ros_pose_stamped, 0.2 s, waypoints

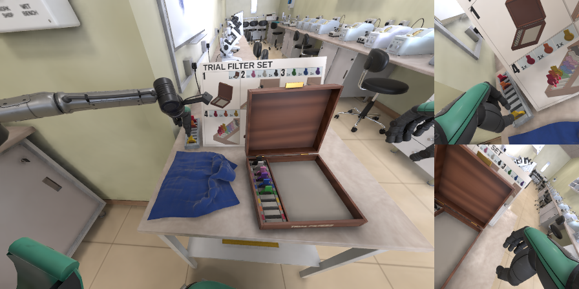R 519 -295 180, 1 1 -100, 97 25 1, 40, tips 15 19 124, 21 74 125, 4 74 125, -12 75 122, -28 77 109. L 582 283 83, -1 1 -100, -93 -36 1, 2, tips 15 -34 125, 16 -60 126, 6 -43 74, -10 -41 66, -22 -39 59. Base. Head 17 31. Camera 179 26 425, 70 25 -67, 28 -96 -6
right_pose: {position: {x: 0.5188, y: -0.2945, z: 0.1802}, orientation: {x: 0.614, y: 0.789, z: 0.005, w: 0.003}}
right_gripper: {position: 0.0402}
right_thumb: {thumb_x: 0.0152, thumb_y: 0.0191, thumb_z: 0.1241}
right_index: {index_x: 0.0210, index_y: 0.0741, index_z: 0.1252}
right_middle: {middle_x: 0.0041, middle_y: 0.0743, middle_z: 0.1251}
right_ring: {ring_x: -0.0124, ring_y: 0.0750, ring_z: 0.1217}
right_little: {little_x: -0.0276, little_y: 0.0769, little_z: 0.1094}
left_pose: {position: {x: 0.5816, y: 0.2832, z: 0.0830}, orientation: {x: -0.825, y: 0.565, z: 0.007, w: 0.000}}
left_gripper: {position: 0.0020}
left_thumb: {thumb_x: 0.0148, thumb_y: -0.0345, thumb_z: 0.1247}
left_index: {index_x: 0.0162, index_y: -0.0597, index_z: 0.1257}
left_middle: {middle_x: 0.0061, middle_y: -0.0432, middle_z: 0.0739}
left_ring: {ring_x: -0.0097, ring_y: -0.0407, ring_z: 0.0659}
left_little: {little_x: -0.0216, little_y: -0.0392, little_z: 0.0595}
base: {forward: 0.0000, left: 0.0000, turn_left: 0.000}
head: {pan: 0.294, tilt: 0.534}

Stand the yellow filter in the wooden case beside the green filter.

right_pose: {position: {x: 0.5188, y: -0.2944, z: 0.1801}, orientation: {x: 0.614, y: 0.789, z: 0.005, w: 0.003}}
right_gripper: {position: 0.0403}
right_thumb: {thumb_x: 0.0153, thumb_y: 0.0187, thumb_z: 0.1241}
right_index: {index_x: 0.0209, index_y: 0.0740, index_z: 0.1253}
right_middle: {middle_x: 0.0041, middle_y: 0.0745, middle_z: 0.1252}
right_ring: {ring_x: -0.0124, ring_y: 0.0748, ring_z: 0.1217}
right_little: {little_x: -0.0276, little_y: 0.0768, little_z: 0.1094}
left_pose: {position: {x: 0.5812, y: 0.2819, z: 0.0716}, orientation: {x: -0.825, y: 0.565, z: 0.007, w: 0.000}}
left_gripper: {position: 0.0022}
left_thumb: {thumb_x: 0.0149, thumb_y: -0.0349, thumb_z: 0.1248}
left_index: {index_x: 0.0161, index_y: -0.0595, index_z: 0.1257}
left_middle: {middle_x: 0.0061, middle_y: -0.0431, middle_z: 0.0735}
left_ring: {ring_x: -0.0097, ring_y: -0.0407, ring_z: 0.0652}
left_little: {little_x: -0.0214, little_y: -0.0391, little_z: 0.0594}
head: {pan: 0.292, tilt: 0.535}
